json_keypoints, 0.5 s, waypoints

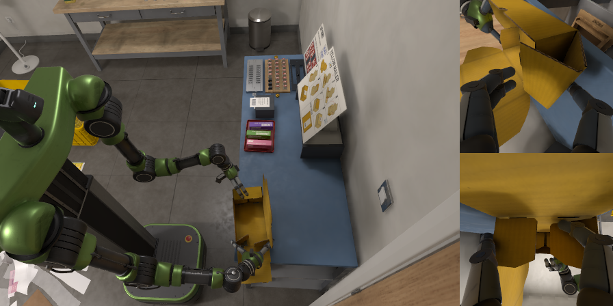R 596 -41 830, 5 82 -58, -99 -1 -11, 126, tips 0 -80 144, 12 42 146, -12 100 130. L 548 177 882, 52 -67 -52, -6 58 -81, 77, tips 0 53 145, 12 -41 147, -12 -41 146. Base. Camera 620 -424 2155, -10 54 -83, 100 4 -9
{"right": {"points": [589.6, -139.1, 899.0, 668.5, -40.4, 837.7, 523.2, -42.2, 822.0], "thumb": [0.0, -80.3, 144.0], "index": [11.5, 42.1, 146.1], "middle": [-11.5, 100.2, 130.4]}, "left": {"points": [484.8, 257.3, 944.7, 544.5, 205.0, 842.5, 550.5, 148.3, 921.1], "thumb": [0.0, 53.1, 145.4], "index": [11.5, -41.5, 146.7], "middle": [-11.5, -40.7, 146.4]}, "base": [0.0, 0.0, 0.000]}

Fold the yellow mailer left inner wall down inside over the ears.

{"right": {"points": [586.0, -136.7, 890.6, 662.0, -38.0, 829.6, 524.1, -42.1, 810.2], "thumb": [0.0, -75.5, 146.7], "index": [11.5, 40.9, 147.3], "middle": [-11.5, 98.0, 132.3]}, "left": {"points": [488.3, 235.2, 952.0, 548.5, 179.7, 861.4, 551.8, 148.0, 894.7], "thumb": [0.0, 20.2, 141.4], "index": [11.5, -23.4, 143.8], "middle": [-11.5, -22.4, 143.9]}, "base": [-0.1, 0.0, 0.000]}
